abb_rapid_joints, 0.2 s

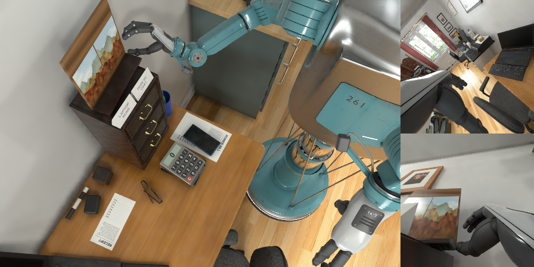R joints -46 22 41 100 75 55 -4, 169 -693 432, 71 -70 -3, -29 -33 90, 34, tips 14 23 125, 21 72 125, 4 72 125. L joints 110 8 -81 90 71 -96 79, 472 -30 602, 0 0 -100, -100 0 0, 96, tips 15 12 123, 21 -106 124, 4 -106 125. Torso joints 474. Camera 633 -221 1222, -35 -17 -92, -45 89 0
T_ROB_R: MoveAbsJ [-45.6,21.6,40.9,100.5,75.2,54.7,-4.1], vmax, fine, tool0;
T_ROB_R: g_MoveTo 33.9;
T_ROB_R: Set_thumb [14.2,22.9,124.7];
T_ROB_R: Set_index [21.2,71.6,125.5];
T_ROB_R: Set_middle [4.5,71.9,124.9];
T_ROB_L: MoveAbsJ [110.1,7.7,-80.8,89.6,71.3,-96.1,79.4], vmax, fine, tool0;
T_ROB_L: g_MoveTo 96.0;
T_ROB_L: Set_thumb [15.2,12.0,123.1];
T_ROB_L: Set_index [21.2,-105.7,124.2];
T_ROB_L: Set_middle [4.1,-106.2,125.3];
Set_torso [473.9];

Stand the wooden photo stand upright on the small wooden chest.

T_ROB_R: MoveAbsJ [-43.7,21.9,40.2,100.6,75.4,54.0,-6.0], vmax, fine, tool0;
T_ROB_R: g_MoveTo 35.6;
T_ROB_R: Set_thumb [16.2,20.9,124.7];
T_ROB_R: Set_middle [4.4,72.1,124.9];
